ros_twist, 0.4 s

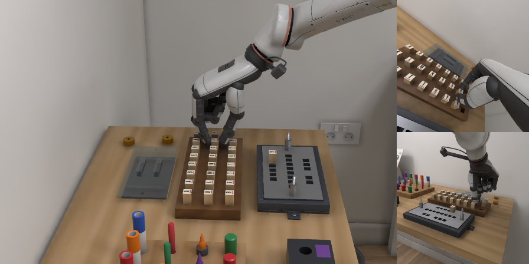R 427 -524 51, 5 -3 -100, 92 -38 6, 1, tips 21 50 177, 22 83 178, 9 62 103, -14 57 91, -30 56 82. Base. Camera 781 586 642, -25 -86 -44, -96 28 -2

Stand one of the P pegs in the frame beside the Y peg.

twist: {linear: {x: -0.001, y: 0.003, z: 0.075}, angular: {x: 0.00, y: 0.00, z: 0.00}}
gripper: {position: 0.000}
thumb: {thumb_x: 0.000, thumb_y: 0.009, thumb_z: -0.002}
index: {index_x: 0.002, index_y: -0.007, index_z: -0.002}
middle: {middle_x: 0.000, middle_y: 0.001, middle_z: -0.012}
ring: {ring_x: 0.000, ring_y: 0.001, ring_z: -0.011}
little: {little_x: 0.001, little_y: 0.002, little_z: -0.008}
cmd_vel: {linear: {x: 0.000, y: 0.000}, angular: {z: 0.000}}
